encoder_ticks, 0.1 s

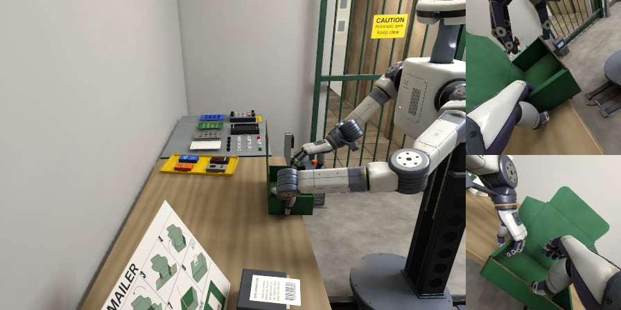R joints 42 -2 -65 99 -14 -92 62, 538 120 972, 35 3 -94, 94 4 35, 64, tips 15 8 124, 21 87 126, 4 86 125, -13 87 122, -28 89 109. L joints 63 36 -70 54 113 -73 -87, 613 219 866, 0 -8 -100, 5 100 -8, 7, tips 16 -40 123, 21 -62 125, 4 -63 125, -12 -65 121, -27 -67 109. Torso joints 742. Base. Camera 787 1167 1528, 1 -91 -42, -100 0 -3
2524,2022,1309,3175,1892,1004,2756,64,15,8,124,21,87,126,4,86,125,-13,87,122,-28,89,109,2760,2454,1247,2661,3333,1218,1054,7,16,-40,123,21,-62,125,4,-63,125,-12,-65,121,-27,-67,109,742,0,0,2048

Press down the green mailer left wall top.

2599,1963,1211,3082,1918,991,2860,65,15,7,124,21,87,126,4,86,125,-13,87,122,-27,88,110,2758,2450,1244,2654,3330,1220,1051,6,16,-43,122,21,-63,124,4,-63,125,-12,-65,121,-27,-67,109,742,0,0,2048
